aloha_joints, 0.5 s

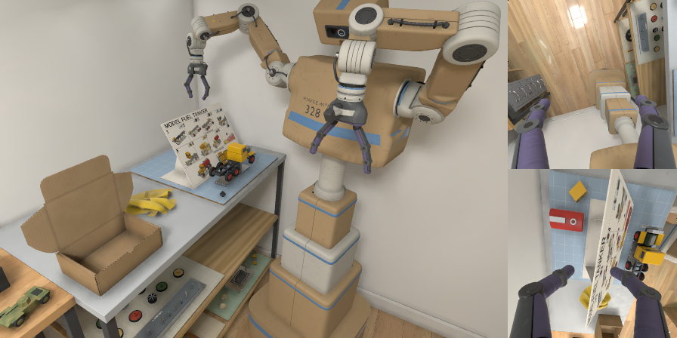R joints 16 136 -45 92 -61 44 -30, 156 -658 335, 5 2 -100, -34 94 0, 54, tips 0 -36 146, 0 35 146. L joints 135 20 -108 98 -84 41 -106, 364 188 378, 0 0 -100, 0 -100 0, 126, tips 0 75 146, 0 -74 147. Torso joints 609. Base. Camera 1005 492 690, -65 -60 -46, -69 73 3
[2.357, 0.355, -1.882, 1.718, -1.461, 0.715, -1.855, 1.00, 0.000, 0.075, 0.146, 0.000, -0.074, 0.147, 0.282, 2.369, -0.778, 1.613, -1.072, 0.767, -0.518, 0.43, 0.000, -0.036, 0.146, 0.000, 0.035, 0.146, 0.609, 0.000, 0.000, 0.000]

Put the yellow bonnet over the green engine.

[2.357, 0.353, -1.882, 1.717, -1.461, 0.715, -1.855, 1.00, 0.000, 0.075, 0.146, 0.000, -0.074, 0.147, 0.222, 2.301, -0.987, 1.496, -0.866, 0.779, -1.079, 0.43, 0.000, -0.036, 0.146, 0.000, 0.035, 0.146, 0.609, 0.000, 0.000, 0.000]
